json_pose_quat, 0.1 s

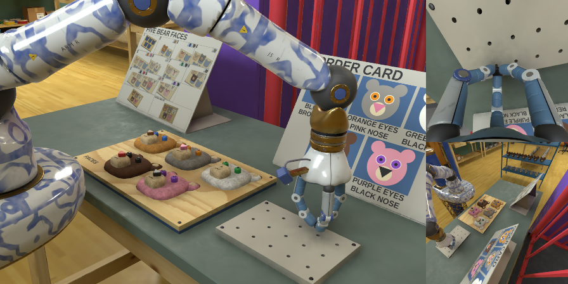R 464 -431 44, 0 -1 -100, 71 71 -1, 9, tips 0 -12 146, 11 6 145, -11 6 146. Base. Camera -158 -793 488, 64 66 -38, 72 -69 0
{"arm": {"position": [0.464, -0.431, 0.044], "rotation": [0.001, 0.382, 0.924, -0.004], "gripper": 0.009, "thumb": [0.000, -0.012, 0.146], "index": [0.011, 0.006, 0.145], "middle": [-0.011, 0.006, 0.146]}, "base": [0.000, 0.000, 0.000]}

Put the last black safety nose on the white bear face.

{"arm": {"position": [0.466, -0.411, 0.055], "rotation": [0.000, 0.378, 0.926, -0.004], "gripper": 0.000, "thumb": [0.000, 0.001, 0.139], "index": [-0.006, -0.003, 0.134], "middle": [0.005, -0.003, 0.135]}}
